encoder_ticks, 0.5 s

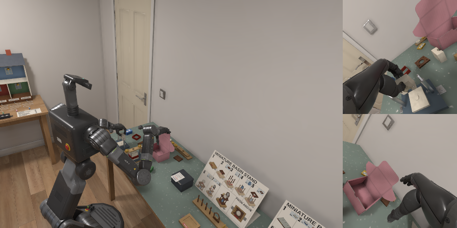R joints 21 44 -7 126 32 -78 19, 481 -295 261, 34 -5 -94, 93 16 33, 96, tips 15 -12 123, 21 106 124, 4 106 125, -13 107 122, -28 104 102. L joints 19 36 -44 121 2 -62 45, 449 114 110, 33 -8 -94, -91 23 -34, 12, tips 15 -33 124, 24 -59 125, 7 -60 125, -10 -42 56, -22 -42 51. Torso joints 388. Base. Camera -549 -1102 1167, 72 52 -47, 62 -78 8
2282,2545,1972,3477,2417,1163,2262,96,15,-12,123,21,106,124,4,106,125,-13,107,122,-28,104,102,2259,2453,1545,3424,2066,1343,2563,12,15,-33,124,24,-59,125,7,-60,125,-10,-42,56,-22,-42,51,388,0,0,2048

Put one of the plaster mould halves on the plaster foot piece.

2282,2545,1972,3477,2416,1163,2262,96,15,-12,123,21,106,124,4,106,125,-13,107,122,-28,104,102,2225,2448,1541,3381,2030,1411,2573,0,16,-46,120,23,-53,123,6,-55,123,-10,-42,56,-22,-42,51,388,0,0,2048
